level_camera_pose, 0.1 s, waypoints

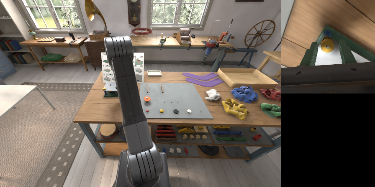R -116 591 734, 0 100 0, -81 0 -58, 43. Base. Head 3 41. Camera 679, 0 66 75, 100 0 0
R471648434500600500419500442043 B500500500 E500500

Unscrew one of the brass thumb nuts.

R471648434501600500419501441000 B500499500 E499500
